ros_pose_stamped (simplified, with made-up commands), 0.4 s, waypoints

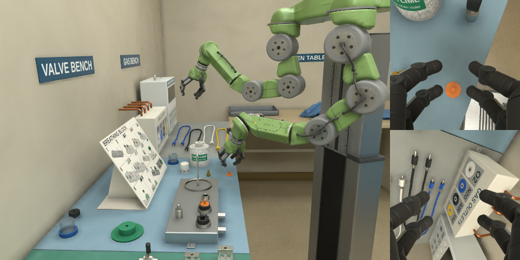R 425 -547 1198, 34 -34 -87, 94 10 33, 61, tips 19 -39 146, 18 38 147, -18 38 147, -18 -39 147. L 317 -232 917, 5 -57 -82, -100 -8 -1, 32, tips 18 24 146, 18 -24 146, -18 -24 147, -18 24 147. Base. Camera 749 1019 1407, -21 -95 -25, -97 22 -3
right_pose: {position: {x: 0.4253, y: -0.5466, z: 1.1980}, orientation: {x: 0.671, y: 0.698, z: -0.004, w: 0.251}}
right_gripper: {position: 0.0611}
right_thumb: {thumb_x: 0.0187, thumb_y: -0.0387, thumb_z: 0.1464}
right_index: {index_x: 0.0184, index_y: 0.0384, index_z: 0.1468}
right_middle: {middle_x: -0.0184, middle_y: 0.0382, middle_z: 0.1466}
right_ring: {ring_x: -0.0184, ring_y: -0.0386, ring_z: 0.1466}
left_pose: {position: {x: 0.3171, y: -0.2320, z: 0.9173}, orientation: {x: 0.700, y: -0.647, z: 0.223, w: 0.201}}
left_gripper: {position: 0.0318}
left_thumb: {thumb_x: 0.0183, thumb_y: 0.0240, thumb_z: 0.1463}
left_index: {index_x: 0.0184, index_y: -0.0238, index_z: 0.1464}
left_middle: {middle_x: -0.0184, middle_y: -0.0238, middle_z: 0.1467}
left_ring: {ring_x: -0.0184, ring_y: 0.0237, ring_z: 0.1466}
base: {forward: 0.0000, left: 0.0000, turn_left: 0.000}

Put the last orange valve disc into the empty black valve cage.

right_gripper: {position: 0.0616}
right_thumb: {thumb_x: 0.0187, thumb_y: -0.0389, thumb_z: 0.1464}
right_index: {index_x: 0.0184, index_y: 0.0388, index_z: 0.1468}
right_middle: {middle_x: -0.0184, middle_y: 0.0381, middle_z: 0.1466}
right_ring: {ring_x: -0.0184, ring_y: -0.0389, ring_z: 0.1466}
left_pose: {position: {x: 0.3198, y: -0.2323, z: 0.8945}, orientation: {x: 0.701, y: -0.646, z: 0.221, w: 0.205}}
left_gripper: {position: 0.0227}
left_thumb: {thumb_x: 0.0183, thumb_y: 0.0200, thumb_z: 0.1463}
left_index: {index_x: 0.0184, index_y: -0.0188, index_z: 0.1464}
left_middle: {middle_x: -0.0184, middle_y: -0.0188, middle_z: 0.1467}
left_ring: {ring_x: -0.0184, ring_y: 0.0187, ring_z: 0.1466}
base: {forward: 0.0000, left: -0.0001, turn_left: 0.000}
